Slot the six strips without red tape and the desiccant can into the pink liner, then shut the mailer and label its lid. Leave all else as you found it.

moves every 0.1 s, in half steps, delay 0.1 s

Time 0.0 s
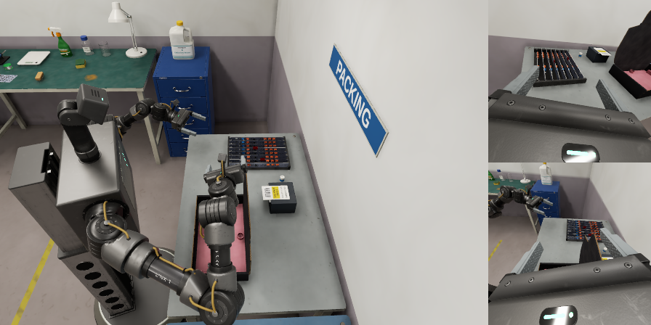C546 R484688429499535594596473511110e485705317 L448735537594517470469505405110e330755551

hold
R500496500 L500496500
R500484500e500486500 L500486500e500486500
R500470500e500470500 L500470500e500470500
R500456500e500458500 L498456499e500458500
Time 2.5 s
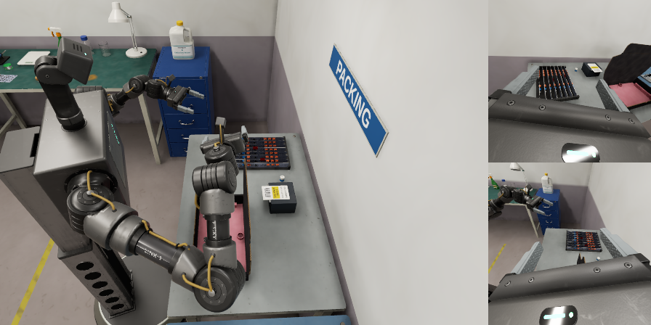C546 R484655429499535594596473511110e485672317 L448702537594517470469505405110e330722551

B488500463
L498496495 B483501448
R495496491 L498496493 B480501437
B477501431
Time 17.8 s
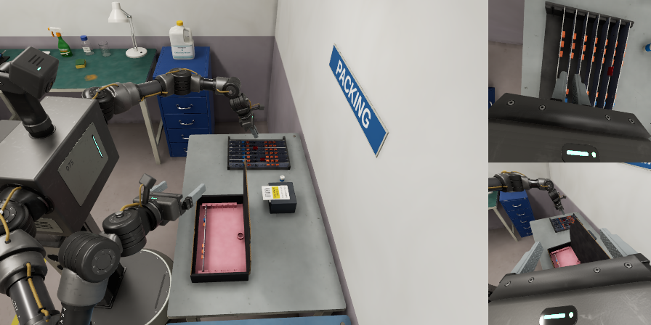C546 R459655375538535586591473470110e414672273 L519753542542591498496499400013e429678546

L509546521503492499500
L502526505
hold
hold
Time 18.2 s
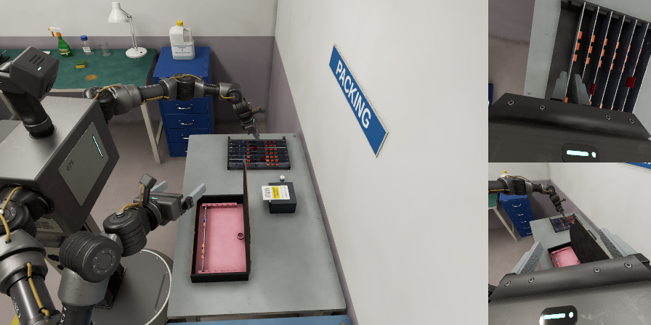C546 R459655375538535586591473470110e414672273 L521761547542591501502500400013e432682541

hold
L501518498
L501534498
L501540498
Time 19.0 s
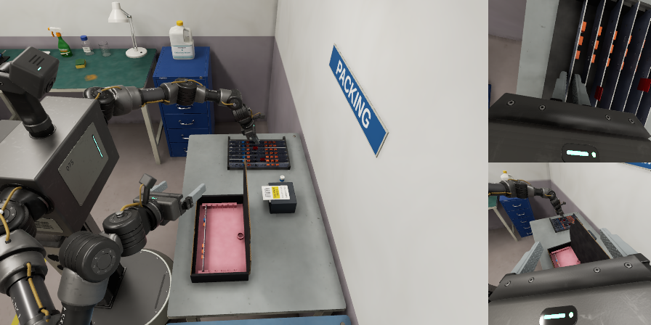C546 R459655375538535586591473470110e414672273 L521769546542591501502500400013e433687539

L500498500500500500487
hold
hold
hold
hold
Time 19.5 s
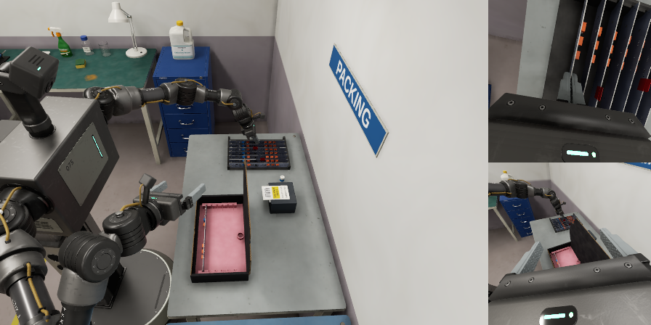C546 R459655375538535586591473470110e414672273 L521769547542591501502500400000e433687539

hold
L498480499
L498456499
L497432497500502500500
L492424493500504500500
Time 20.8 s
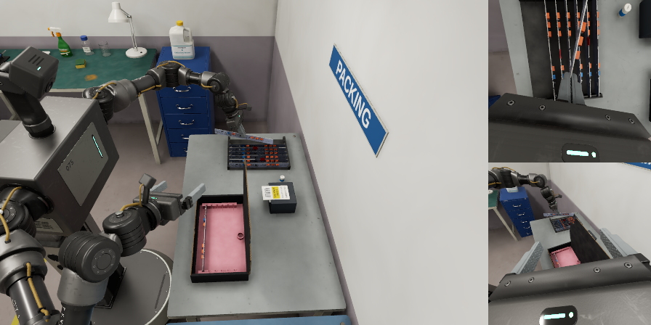C546 R459655375538535586591473470110e414672273 L500743526540591488471501404000e415674556

L418500414499538504500
L420502413499536504500
L424504410499536502500
L428506405499536502500
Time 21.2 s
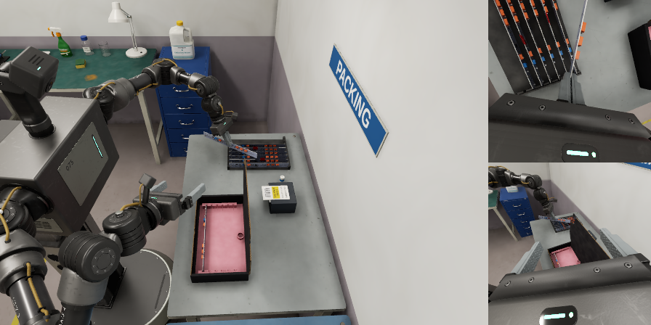C546 R459655375538535586591473470110e414672273 L483742509535591478447500415000e410674560

L442502397499536504500
L455500392499534504500
L469494387499532502500
L481490385499530502500
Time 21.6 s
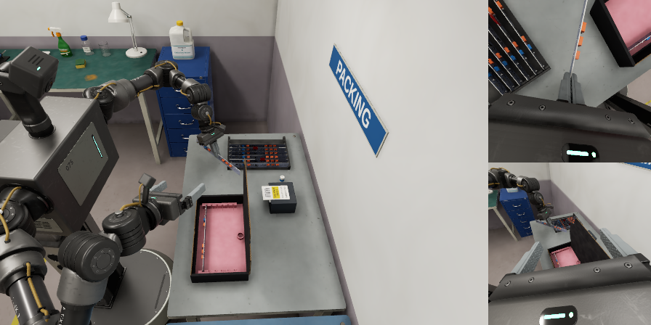C546 R459655375538535586591473470110e414672273 L469742486527591470426499433000e417677555

L490484384500530500500e583504438
L494482386500528500500e584486434
L497480387498528499500e580480428
L499480388497528501500e578472423
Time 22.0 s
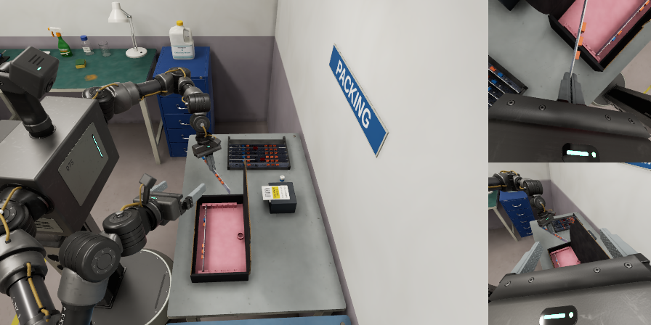C546 R459655375538535586591473470110e414672273 L467739465521591465415500448000e430677545

L500480386498526499500e574478417
L501484389498526499500e568488409
L501490389498526499500e561496406
L503498389498526499500
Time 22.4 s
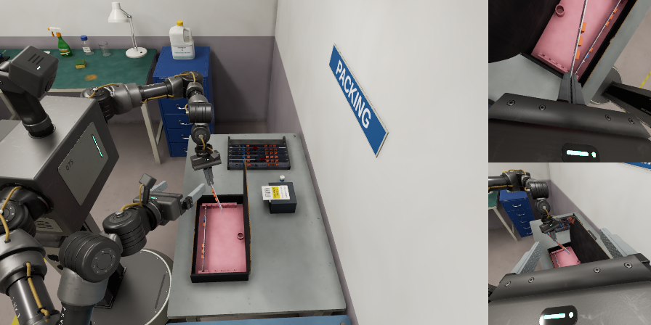C546 R459655375538535586591473470110e414672273 L467736441514591461406499465000e445673527

L503508389498526499500
L502522391498526499500
L502542402499522497500
L503564415499520497500
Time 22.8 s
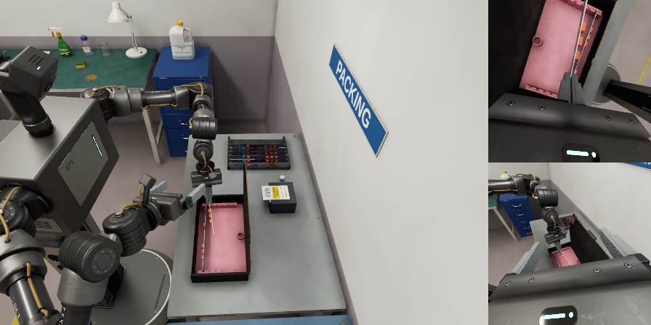C546 R459655375538535586591473470110e414672273 L467737418506591459401499484000e455674507

L503580437498514499500
L501590460500510500500
L501576481
L500554494
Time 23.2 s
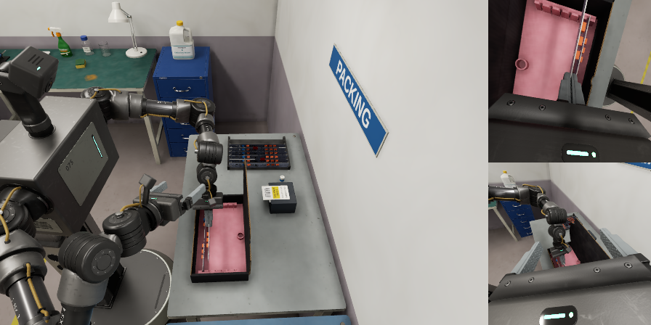C546 R459655375538535586591473470110e414672273 L467753404501591458400499495000e457685493

L500528500
L499510502
hold
hold
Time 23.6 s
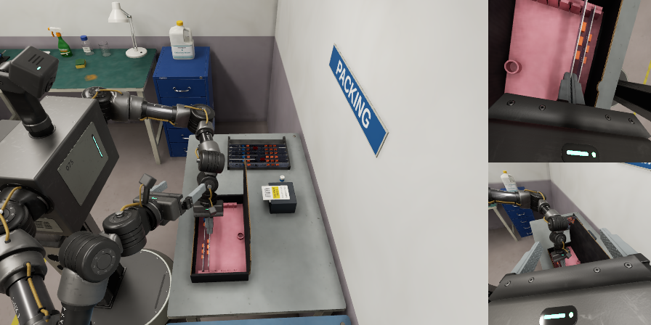C546 R459655375538535586591473470110e414672273 L467760403502591458400500496000e456689491

L502510501499500497500
L504522501
L501528503
L502526501
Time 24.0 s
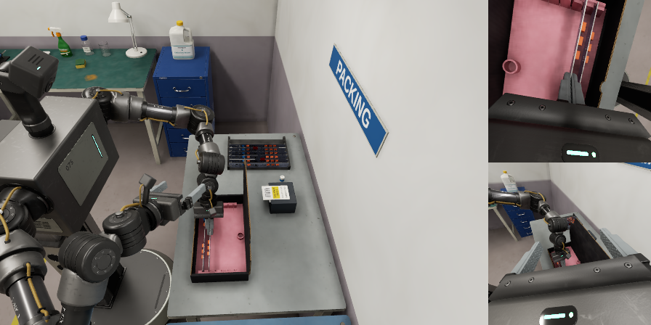C546 R459655375538535586591473470110e414672273 L468763403503591458400501496000e455691492

L500524500
L500522500
L498512499
hold
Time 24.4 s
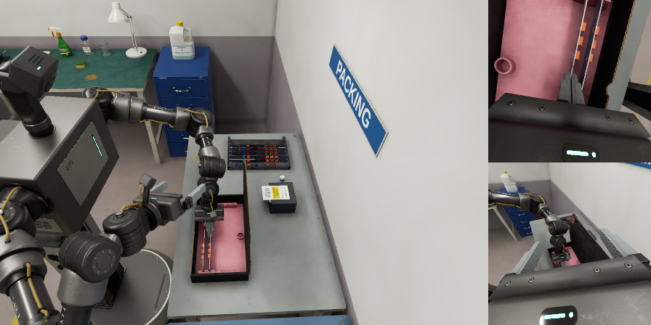C546 R459655375538535586591473470110e414672273 L468768403503591458400501496000e454694491

hold
hold
L500500500500500500513
hold
hold
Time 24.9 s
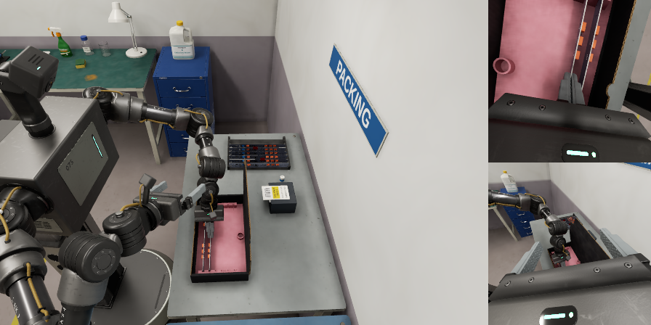C546 R459655375538535586591473470110e414672273 L468768403503591458400501496010e454694491

hold
L499488502
L499466502
L503442508500498500500
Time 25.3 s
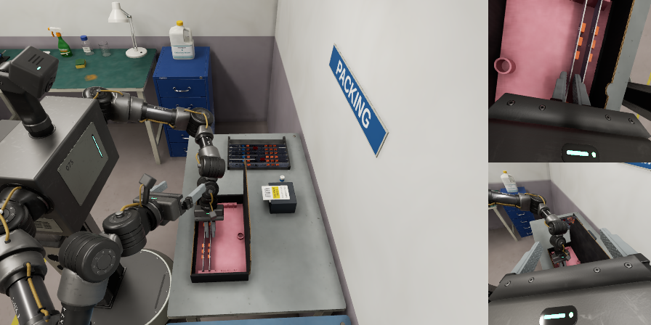C546 R459655375538535586591473470110e414672273 L468767403503591458400501496013e454694491

L506424522500492500500
L514424546500486500500
L522434575500476500500
L529454595499470502500
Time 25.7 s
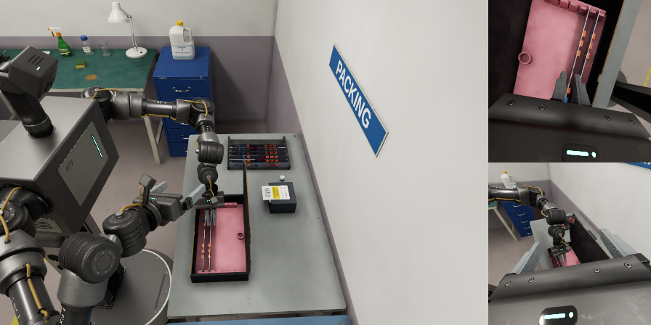C546 R459655375538534586591473470110e414672273 L470752410506590458401501488013e456686497

L534466606498468499500
L535478608500466500500
L535484608500464500500
L536490611500464500500e459480583
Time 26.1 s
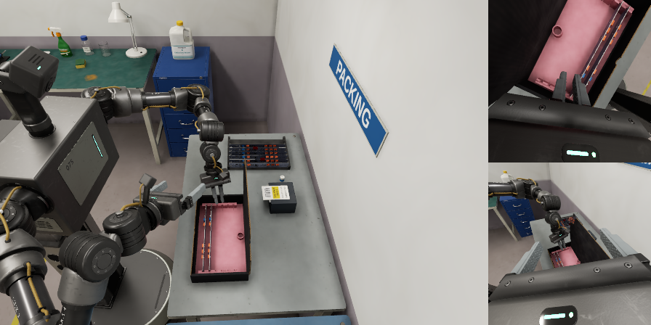C546 R459655375538535586591473470110e414672273 L477745432516590460407501465013e451680515

L536494611500466500500
L536496611500466500500
L538496612500466500500
L540498612500464500500
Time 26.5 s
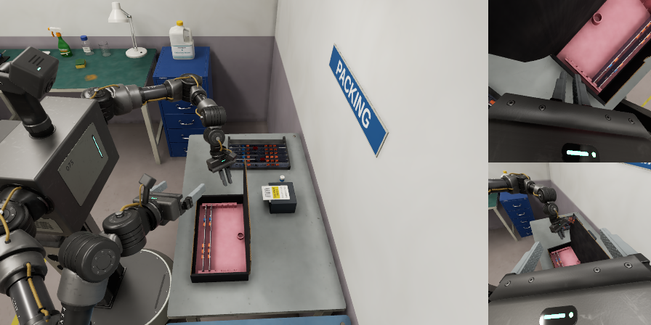C546 R459655375538535586591473470110e414672273 L486744458527590466420501440013e439677535

L540498610500464500500
L540498610500466500500
L542498611500466500500
L543498609500466500500
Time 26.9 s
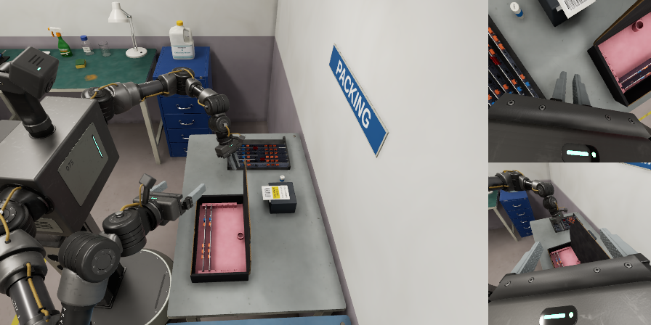C546 R459655375538535586591473470110e414672273 L495744481534590473438500422013e431675544

L544498607500466500500
L545500608502466501500
L548502607502466501500
L550504608502464501500
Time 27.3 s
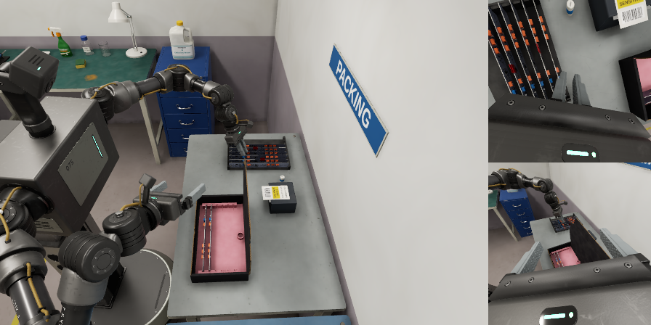C546 R459655375538535586591473470110e414672273 L504744501538590481456500410013e427674548

L548510607500464500500e503494499
L547518605500464500500e507498494
L544528606500464500500e513506488
L541544598502466501500
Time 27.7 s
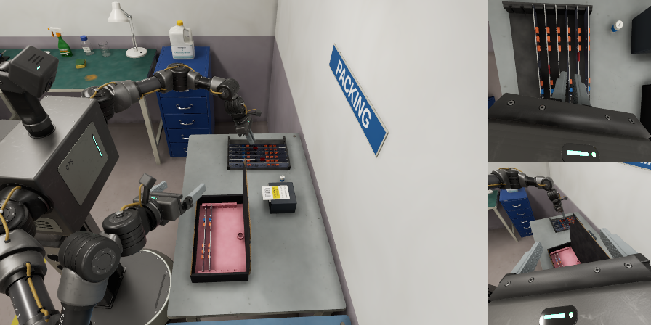C546 R459655375538535586591473470110e414672273 L515747526541591492484499401013e428674547

L535558585503468499500
L526562560503476499500
L513556533501486498500
L506538513
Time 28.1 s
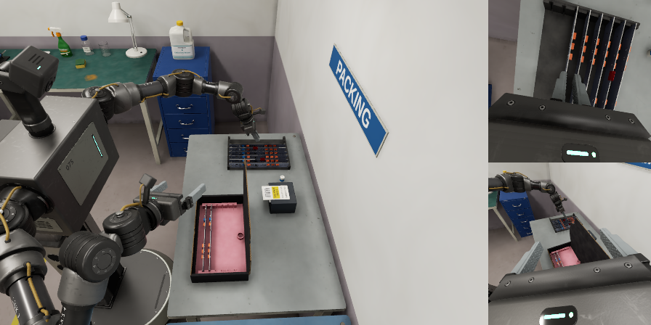C546 R459655375538535586591473470110e414672273 L520758539542591500500500400013e431678543

hold
L501502498
hold
hold
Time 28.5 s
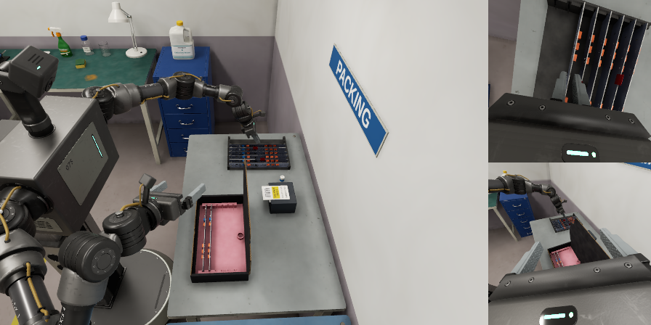C546 R459655375538535586591473470110e414672273 L521761540543590500502500400013e432681542

hold
L500516500
L498532499
L498540499501500503500
L501536498
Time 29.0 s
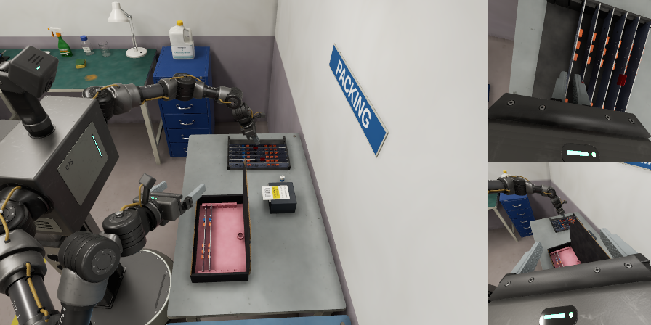C546 R459655375538535586591473470110e414672273 L521764540543590500502500400013e432683541

L501522498
hold
hold
L500498500501500498487
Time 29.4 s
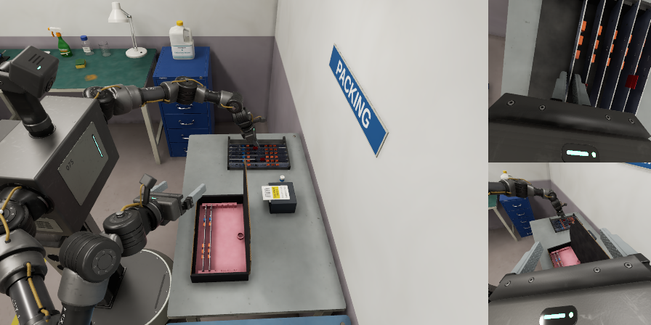C546 R459655375538535586591473470110e414672273 L521770539542591501502500400013e434685539

hold
hold
hold
hold
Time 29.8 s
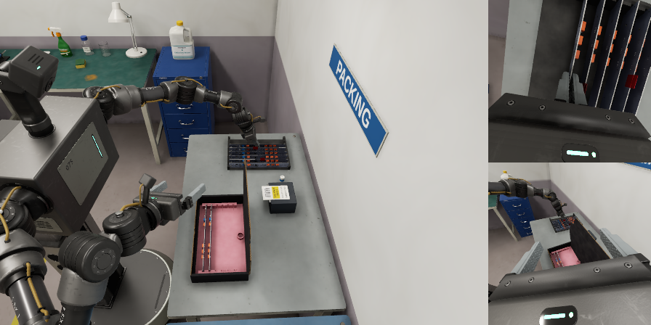C546 R459655375538535586591473470110e414672273 L521769540542591501502501400001e433685539

hold
L500478500
L500456500
L499434497
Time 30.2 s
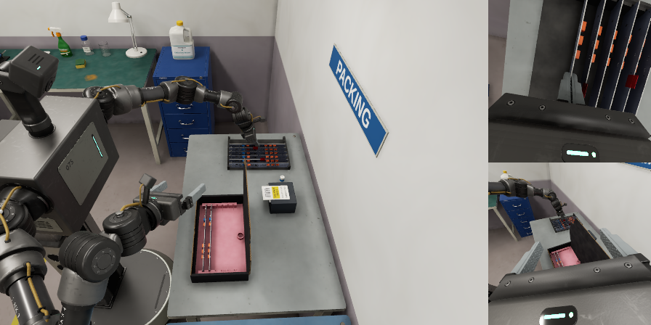C546 R459655375538535586591473470110e414672273 L521768539542591501502501400000e433684539

L492424493499502502500
L476416478499510502500
L457420462499520502500
L440432446499530502500
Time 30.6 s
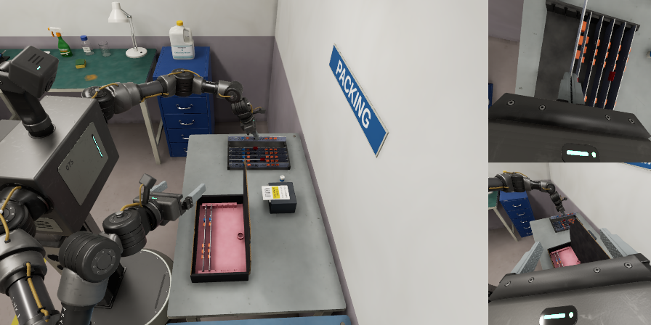C546 R459655375538535586591473470110e414672273 L519753537542591500499500400000e430677544

L427444435499534502500
L421456428499536502500
L419466427499538502500
L417472426499540502500
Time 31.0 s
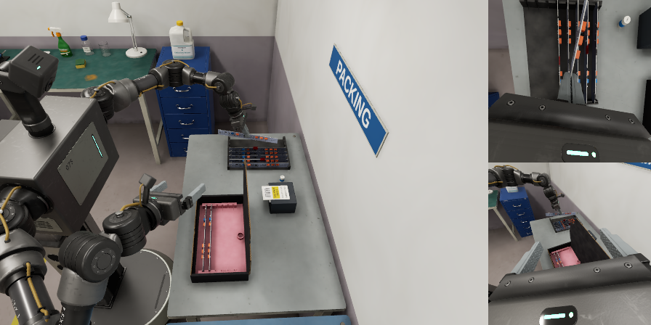C546 R459655375538535586591473470110e414672273 L503740523540591490473501404000e418670555

L413478425499540504500
L412482422497538503500
L413484421497538501500
L419488416497536501500e486490509
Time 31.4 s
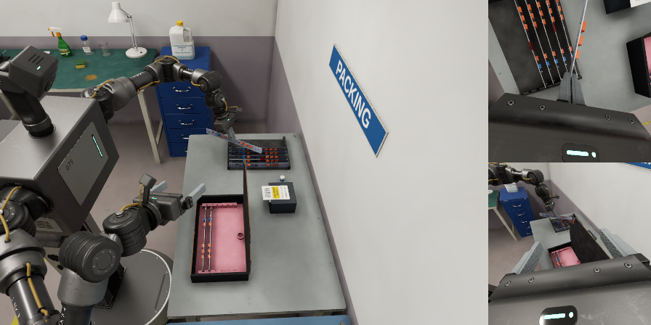C546 R459655375538535586591473470110e414672273 L487736510535591480451500413000e413669558

L426492409499536502500
L443492400499536502500
L455492392499536502500
L469492387497534501500
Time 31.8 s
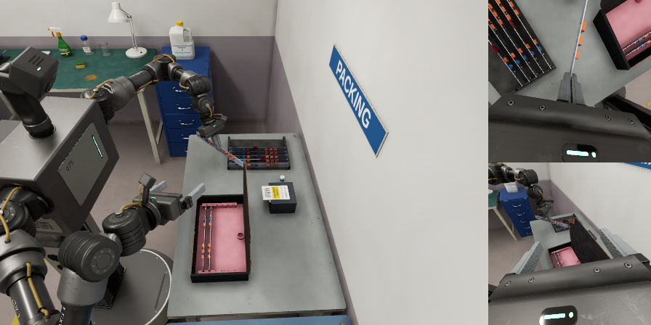C546 R459655375538535586591473470110e414672273 L472733492529591472431500428000e414668558

L481492385498532499500
L492492385498530499500
L498490385498528499500e582496429
L504490387499528502500e579482426
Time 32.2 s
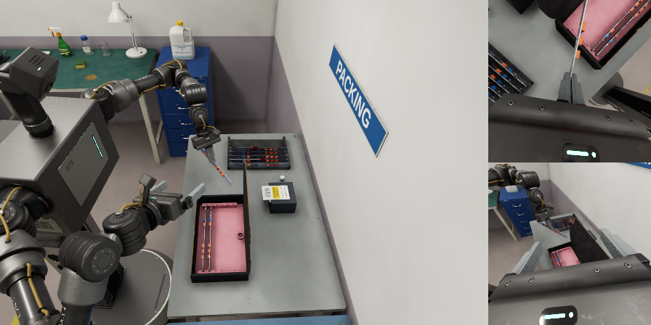C546 R459655375538535586591473470110e414672273 L467732469522591465416500446000e428670548

L506494386500528500500e579480415
L510498388498526499500e572492410
L511502390498526499500e564500409
L513506391498524499500
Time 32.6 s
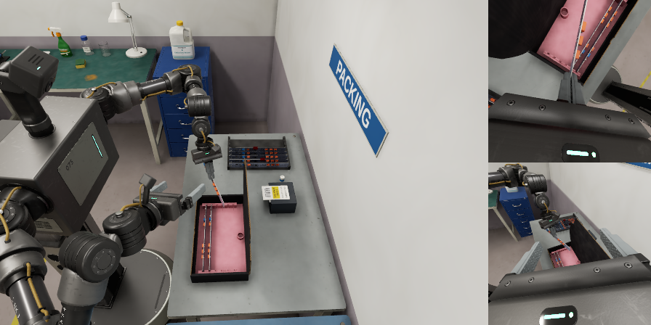C546 R459656375538535586591473470110e414672273 L468731445515591461407500464000e444667530

L515516392498524499500
L515528396500524500500
L514540400500524500500
L512558410498520499500
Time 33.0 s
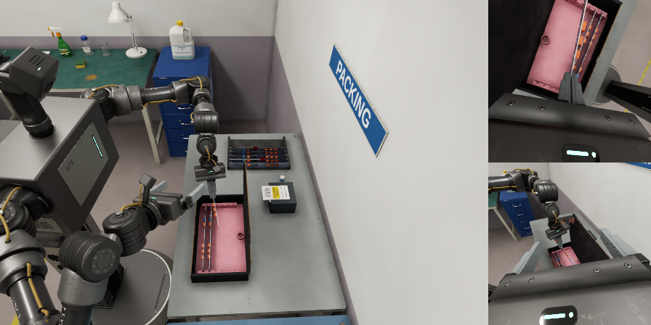C546 R459655375538535586591473470110e414672273 L471734422507591459402499481000e455669510

L513572423499516497500
L511588444499512497500e504564441
L508590462498508499500e495568457
L503578482e492554477
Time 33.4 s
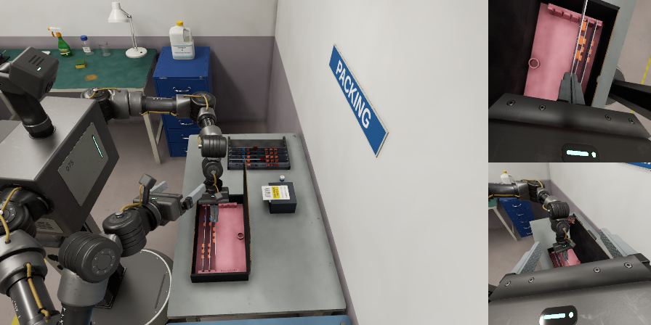C546 R459655375538535586591473470110e414672273 L473748405502591458400500494000e458679494

L501554496
L499528502501500498500
hold
hold
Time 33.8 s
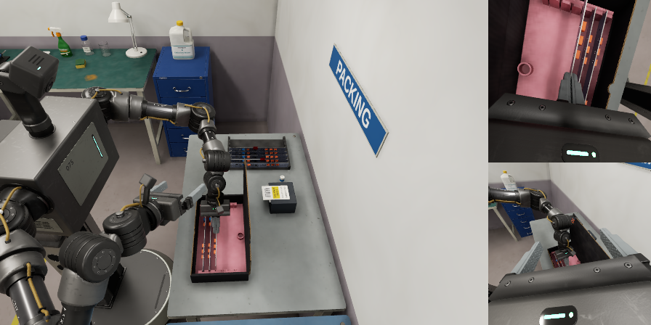C546 R459655375538535586591473470110e414672273 L474760403502591458400500495000e457687490

hold
L500512500
L500522500498500499500
L498528499
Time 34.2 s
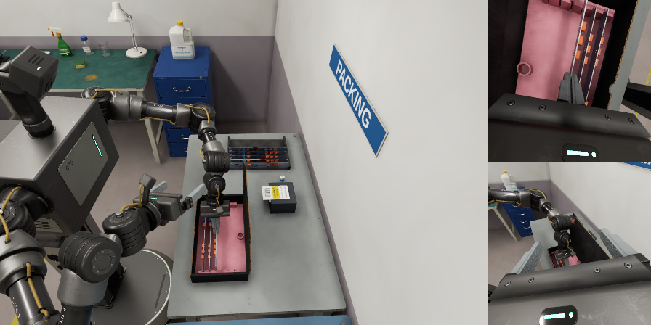C546 R459655375538535586591473470110e414672273 L474763403502591458400500496000e456689490

L500526500
L500526500
L500524500
L500514500
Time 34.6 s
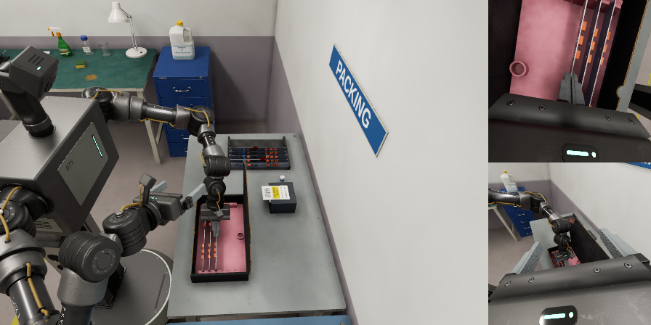C546 R459655375538535586591473470110e414672273 L474768403502590457400500495000e455692490

hold
hold
L500500500500500500513
hold
hold
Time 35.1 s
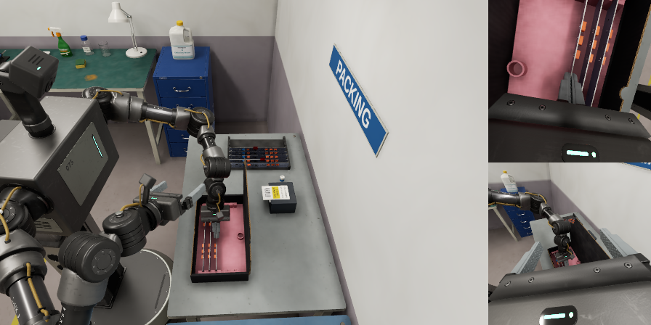C546 R459655375538535586591473470110e414672273 L474769403502591458400500496001e455692490

hold
L499496502
L499478502
L499454502
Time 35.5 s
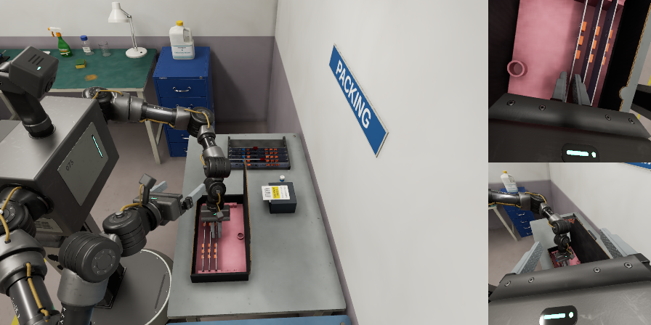C546 R459655375538535586591473470110e414672273 L474768403502591458400500495013e455692490

L501432513500496500500
L502420533500488500500
L505426562500478500500
L511440586498470499500
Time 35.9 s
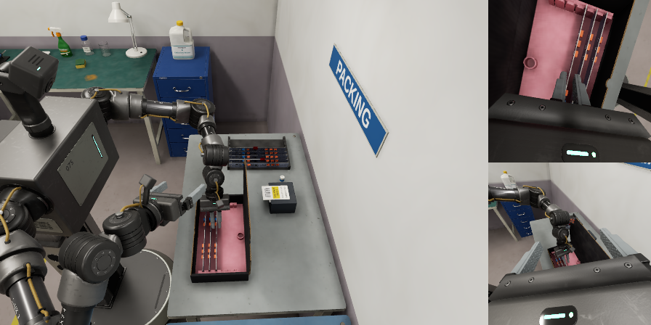C546 R459655375538534586591473470110e414672273 L474754408505590458401501490013e457685494

L515458603498464499500
L519470611498462499500
L521478609498462499500
L525486611500462500500
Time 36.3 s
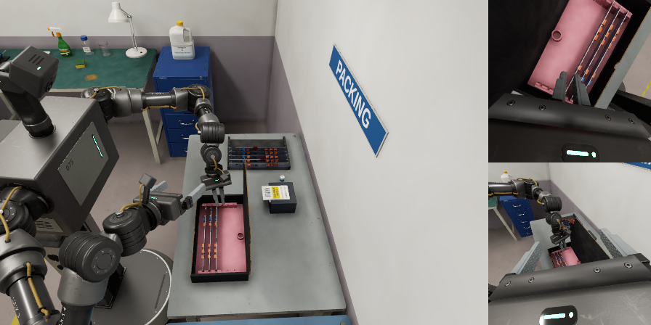C546 R459655375538535586591473470110e414672273 L479745432518590460408501461013e450679518

L528490610500464500500
L532494609500464500500
L538498612500462500500
L542500611500462500500
